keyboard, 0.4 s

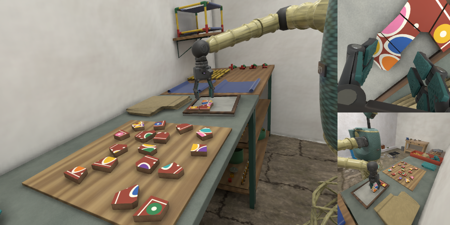R 148 276 1054, 0 100 0, -100 0 -9, 63. Base. Camera 344, -4 31 95, 99 13 0

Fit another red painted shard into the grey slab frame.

> a42 r8 s70 q12 z7
